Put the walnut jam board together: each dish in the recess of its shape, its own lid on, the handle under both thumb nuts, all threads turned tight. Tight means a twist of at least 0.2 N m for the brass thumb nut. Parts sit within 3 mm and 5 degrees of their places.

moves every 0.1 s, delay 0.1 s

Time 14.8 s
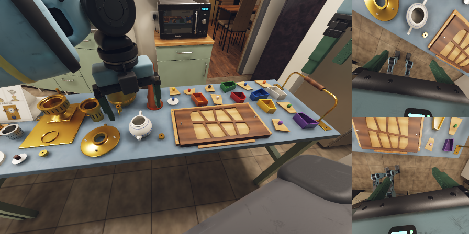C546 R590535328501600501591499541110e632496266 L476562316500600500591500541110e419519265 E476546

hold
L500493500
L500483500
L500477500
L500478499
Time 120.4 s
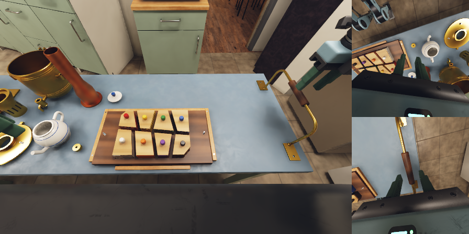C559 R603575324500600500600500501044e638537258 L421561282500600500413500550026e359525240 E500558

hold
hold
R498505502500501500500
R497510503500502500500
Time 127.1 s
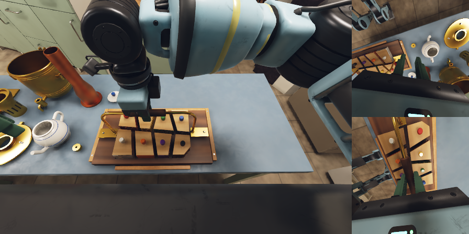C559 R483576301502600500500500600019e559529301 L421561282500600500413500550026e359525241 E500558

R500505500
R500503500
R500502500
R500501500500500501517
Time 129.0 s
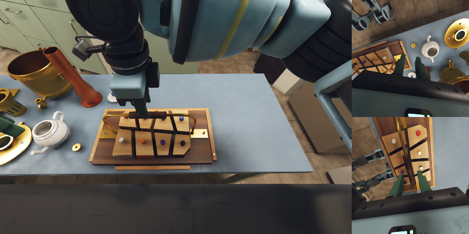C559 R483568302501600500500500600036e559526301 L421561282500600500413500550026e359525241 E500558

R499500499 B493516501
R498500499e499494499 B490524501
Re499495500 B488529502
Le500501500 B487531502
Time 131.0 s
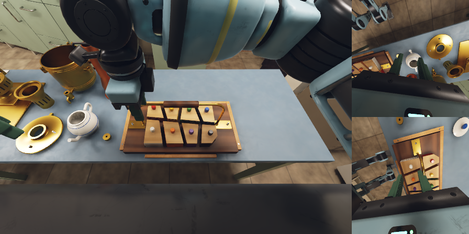C559 R478572302498600500500500600039e556527301 L416563283500600500412500548038e357528237 E500558

R446535497500500519500e484531499 L445522505494472502500
R444536497500500520500e482532497 L443522505492466502500
R446535498500500518500 L442522505491462501500
R452533498500500515500 L443522506491461500500
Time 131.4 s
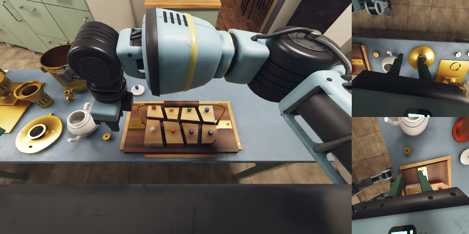C559 R457586301474597500500500600039e548539300 L393572285500600490401501511038e355535226 E500558

R465528498500500510500 L444522506491462498500
R478521499500500506500 L445522506491462497500
R490512500 L445522507492461496500
L447521509493462495500
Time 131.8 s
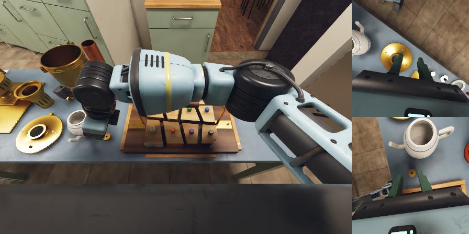C559 R441599300460592500500501600039e540550297 L369582287512597479410501455038e355537223 E500558

L449520509494464495500
L453519509495467495500
L456519509497474495500
Re501500500 L460519509499482497500e505497529
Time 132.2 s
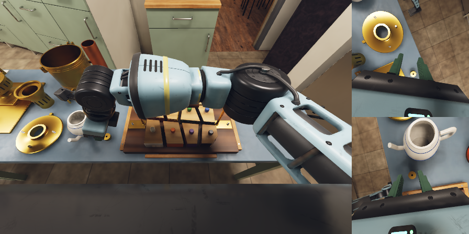C559 R441600300459591500500500600039e540551297 L349589290528594479441500419038e356537229 E500558

R500500500 L464520508499488498500
L474518507500492499500
L485518505500496500500
L493511503
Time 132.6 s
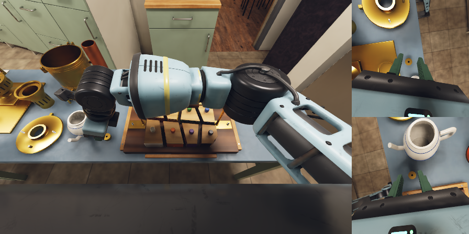C559 R441600300459591500500500600039e540551297 L332598293538591485463500407038e359537242 E500558

L498504502
hold
hold
hold
R500502500
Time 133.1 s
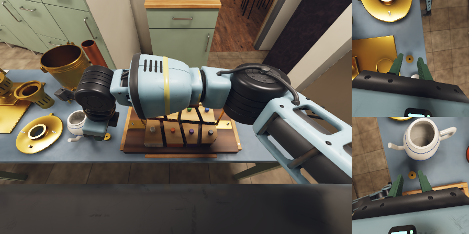C559 R441600300459591500500500600039e540551297 L330602294538591486465500406038e360538245 E500558

R500510500
R500518501
R500522501
R501521500e501508498
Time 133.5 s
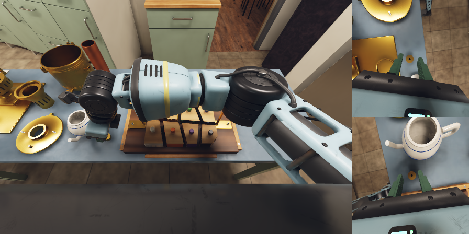C559 R441604300459591500500500600039e540553296 L330602294538591486465500406038e359538245 E500558

R501515500
R500509501
R500505500
hold
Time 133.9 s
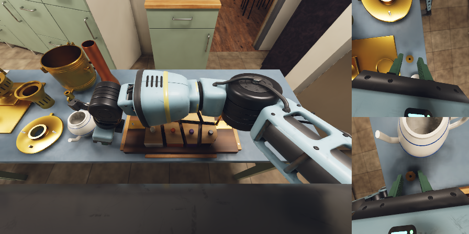C559 R441611301459591500500500600039e540556296 L330602294538591486465500406038e360538245 E500558

R500500500
R500500500500500500461
hold
hold
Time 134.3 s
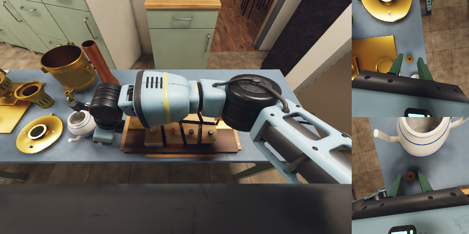C559 R441611301459591500500500600038e540557296 L330602294538591486465500406038e360538245 E500558

hold
hold
hold
R500488500
R500473501500499500500
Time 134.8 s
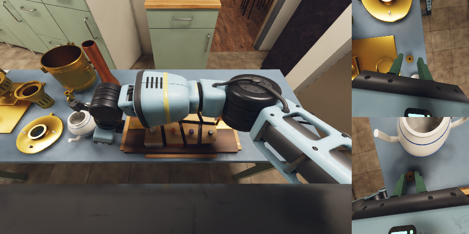C559 R441611301459591500500500600023e540557296 L330602294538591486465500406038e360538245 E500558

R502458501500497500500
R504447500500495500500e504472506
R507441500500490500500e505468506
R512440500500485500500e507470505
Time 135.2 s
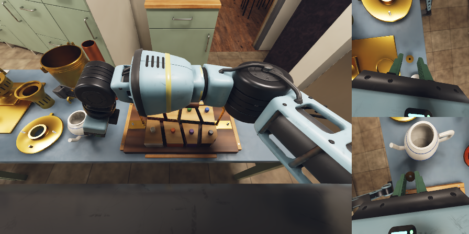C559 R442595301459591498496500600023e541548298 L330602294538591486465500406038e360538245 E500558

R522444501500478500500e513476505
R532452502500472500500e519483505
R546469504500471500500e531494506
R557487505500473500500e539501507
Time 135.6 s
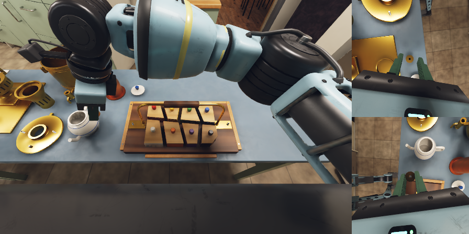C559 R451571301462591486466500594023e546538300 L330602294538591486465500406038e360538245 E500558

R562498505500476500500
R564501506499478500500
R565501506499480499500
R565502506500480499500e546506496
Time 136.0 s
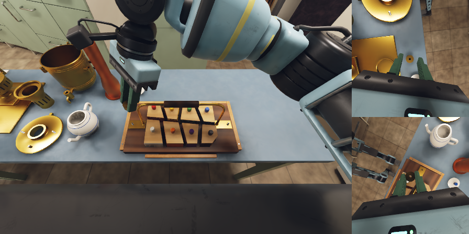C559 R476567303468591473434499575023e565540302 L330602294538591486465500406038e359538245 E500558

R564502507500480499500e544504494
R564502507500480499500e541504492
R565502507500480499500e544495489
R565501507500480499500e546484486
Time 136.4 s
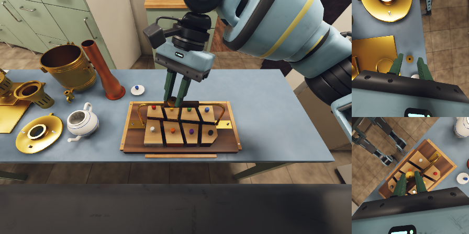C559 R500567305477591467417499556023e584542299 L330602294538591486465500406038e359538245 E500558

R565501507499480499500e543476484
R564503507499480499500e539474482
R561513507500479500500e535481481
R554525506500479500500e527493484
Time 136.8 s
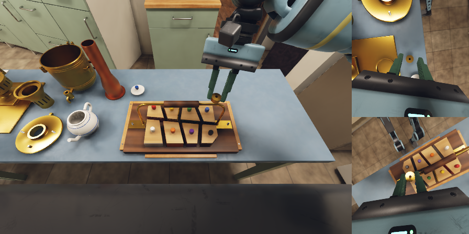C559 R532567308490591460403500525023e603533293 L330601294538591486465500406038e359538245 E500558

R538539504500484500500e520508488
R523547503500490500500e512518493
R510540501500495500500
R503527501
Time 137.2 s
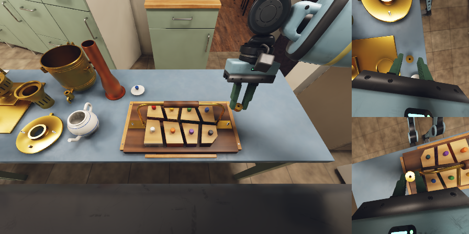C559 R549583310499591459400500502023e612535287 L330602294538591486465500406038e359538245 E500558

R500514500
R500507500
hold
hold
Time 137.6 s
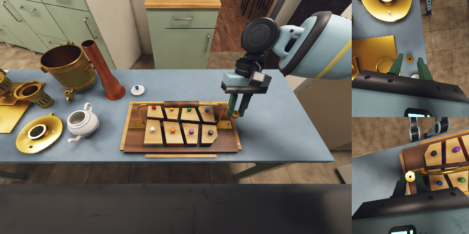C559 R550590310500591459400500500023e612539287 L330602294538591486465500406038e359538245 E500558

hold
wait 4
R500508500 L499506499
R499516500 L498512499
R499520500 L498516500
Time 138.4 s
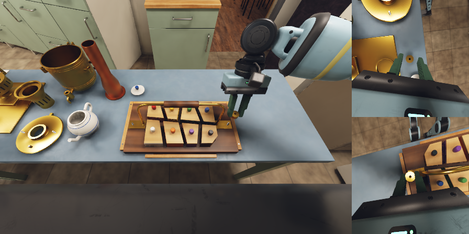C559 R550592310500591459400500500023e612540287 L330603294538591486465500406038e360538245 E500558

R499518501 L499517500
R500514500 L500516500
R500509500 L500514500500499500500
R500506500 L500510500
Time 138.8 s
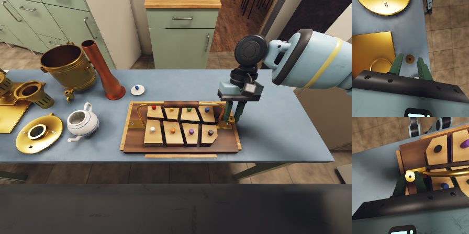C559 R550599310500591459400500500023e612544287 L329609293538591486465500406038e361541248 E500558

R500504500 L499506500
R500504499e500498500 L500503501
R500504499 L500501501500500500462
R500503499
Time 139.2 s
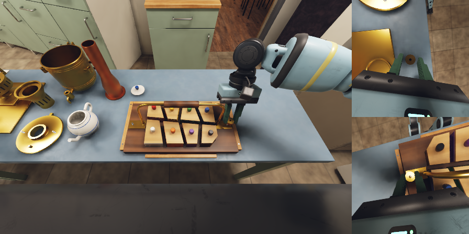C559 R550602310500591459400500500023e612544287 L329613293538591486466500406038e361543249 E500558

R500502500
R500501500
hold
hold
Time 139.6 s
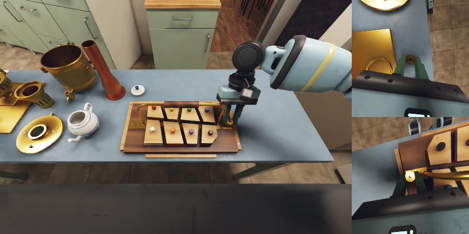C559 R550603310500591459400500500023e611545287 L329613294538591486466500406024e361543249 E500558

L500488499
L501474499
L505458500500497500500
L511449501500493500500
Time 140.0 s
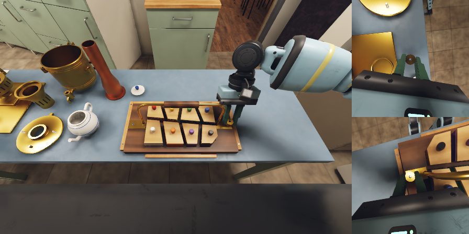C559 R550603310500591459400500500023e612545287 L329605294538591486466500406024e360541247 E500558

L522454502500487500500
L532465504500481500500
L541477505499478499500
L550489507499476499500
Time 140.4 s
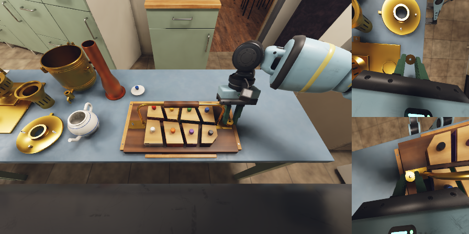C559 R550603310500591459400500500023e611545287 L340588295539592496488500401024e356536232 E500558

L557497508500474499500
Re500500500 L560500508500473499500e499510470
L561501508500473499500e501511477
L563501509500473499500
